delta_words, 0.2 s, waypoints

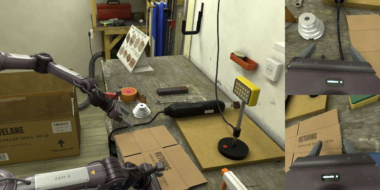R 88 723 638, 61 66 43, 33 28 -90, 70. L -63 735 1074, 71 69 15, 21 0 -98, 110. Base. Camera 765, 1 48 88, 100 -1 0

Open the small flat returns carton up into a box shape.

R right 1 down 1 tipaway 0 L right 1 down 3 B500500500
